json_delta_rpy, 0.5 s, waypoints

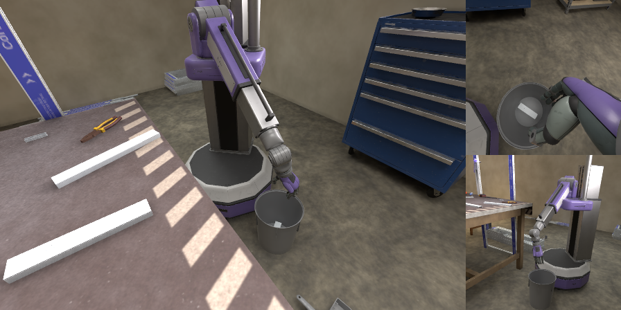R 369 360 436, -33 -38 -86, 11 89 -44, 59, tips 15 10 122, 21 83 123, 4 83 123, -13 83 119, -28 83 106. Camera 1075 328 1136, -77 -20 -60, -21 98 -5

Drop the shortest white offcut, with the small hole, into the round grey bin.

{"arm": {"position": {"x": -0.2, "y": -0.2, "z": 69.6}, "rotation": {"roll": 0.0, "pitch": 0.1, "yaw": 0.0}, "grip": 0.76, "thumb": {"thumb_x": -0.1, "thumb_y": -4.4, "thumb_z": 0.1}, "index": {"index_x": 0.0, "index_y": 6.0, "index_z": 0.0}, "middle": {"middle_x": 0.1, "middle_y": 6.5, "middle_z": 0.0}, "ring": {"ring_x": 0.1, "ring_y": 7.4, "ring_z": 0.2}, "little": {"little_x": 0.2, "little_y": 7.7, "little_z": -2.5}}}
